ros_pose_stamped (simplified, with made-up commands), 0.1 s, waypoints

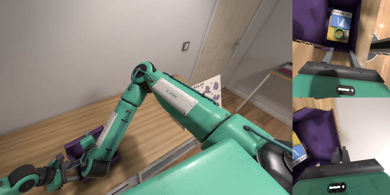R 485 135 219, 90 21 -38, 37 8 92, 10. L 393 250 75, 10 -45 -88, -98 -21 -1, 50. Base. Head -23 45. Camera 125 -30 751, 65 -28 -70, -39 -92 0
right_pose: {position: {x: 0.4850, y: 0.1349, z: 0.2185}, orientation: {x: 0.518, y: 0.649, z: 0.439, w: 0.343}}
right_gripper: {position: 0.0099}
left_pose: {position: {x: 0.3931, y: 0.2497, z: 0.0752}, orientation: {x: 0.754, y: -0.611, z: 0.189, w: 0.148}}
left_gripper: {position: 0.0503}
base: {forward: 0.0000, left: 0.0000, turn_left: 0.000}
head: {pan: -0.400, tilt: 0.781}

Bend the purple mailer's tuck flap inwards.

right_pose: {position: {x: 0.4847, y: 0.1346, z: 0.2171}, orientation: {x: 0.507, y: 0.635, z: 0.457, w: 0.362}}
right_gripper: {position: 0.0502}
left_pose: {position: {x: 0.3926, y: 0.2502, z: 0.0615}, orientation: {x: 0.756, y: -0.613, z: 0.180, w: 0.142}}
left_gripper: {position: 0.0504}
head: {pan: -0.398, tilt: 0.781}
